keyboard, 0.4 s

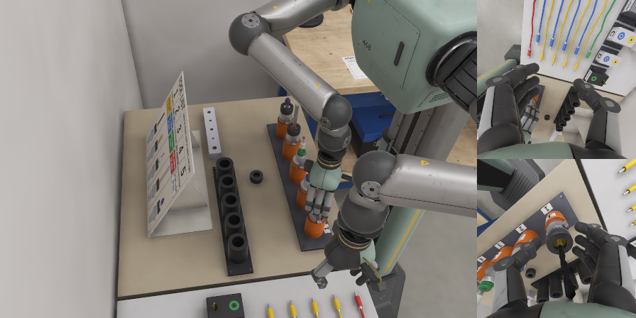R 228 949 700, 0 100 -9, -37 -9 -93, 55, tips 0 -34 145, 23 37 147, 0 38 147, -23 34 147. L 210 815 415, 0 100 0, -93 1 -36, 56, tips 0 38 145, 23 -36 146, 0 -36 147, -23 -36 146. Base. Camera 1951, 1 74 67, 100 -1 0

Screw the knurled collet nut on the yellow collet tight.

R> a3 r2 s5 i1 q36 x4 middle 0 -3 0 L> x1
